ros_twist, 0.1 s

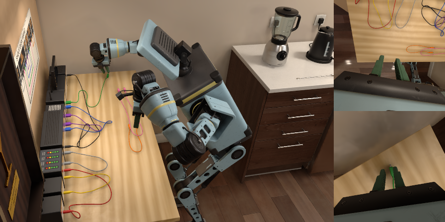R 481 -641 44, -28 -28 -92, -93 32 19, 22. L 410 287 320, 13 -3 -99, -22 -98 0, 31. Base. Camera 566 1364 1184, -20 -78 -59, -97 22 5

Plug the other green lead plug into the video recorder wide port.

right_twist: {linear: {x: 0.001, y: 0.002, z: -0.052}, angular: {x: 0.08, y: 0.18, z: -0.02}}
right_gripper: {position: 0.022}
left_twist: {linear: {x: 0.000, y: 0.000, z: 0.000}, angular: {x: 0.00, y: 0.00, z: 0.00}}
left_gripper: {position: 0.031}
cmd_vel: {linear: {x: 0.000, y: 0.000}, angular: {z: 0.00}}
